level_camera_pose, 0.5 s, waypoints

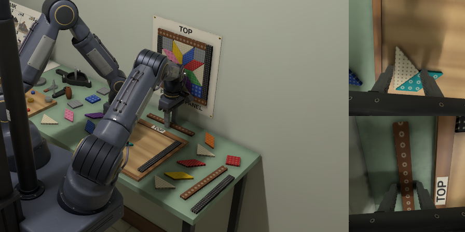R 36 974 1482, 0 100 0, -58 0 -81, 36. L -158 963 1369, 0 100 0, 80 0 -61, 52. Camera 991, 3 54 84, 100 -5 0
R509743620500600500442500419036 L461741592500600500580500439052

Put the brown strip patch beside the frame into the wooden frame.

R509743621500600500443500418018 L461741592500600500579500438052
